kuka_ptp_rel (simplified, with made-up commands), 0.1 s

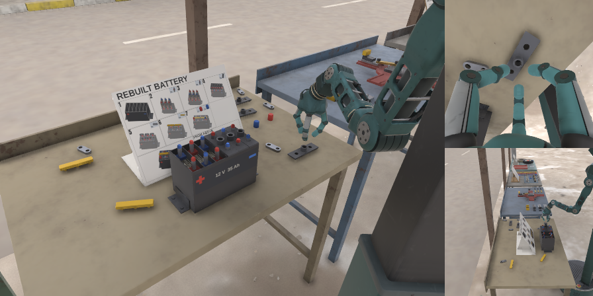R joints -8 9 94 20 -69 149, 483 94 85, -1 0 -100, -78 -62 0, 35, tips 0 -26 152, 22 13 153, -22 13 152. Torso joints 825. Base. Camera -451 352 664, 82 3 -57, 5 -100 1

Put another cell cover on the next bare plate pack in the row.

PTP_REL {A1 -0.15, A2 0.01, A3 -2.89, A4 0.39, A5 2.74, A6 -0.96}
GRIP(34.7)
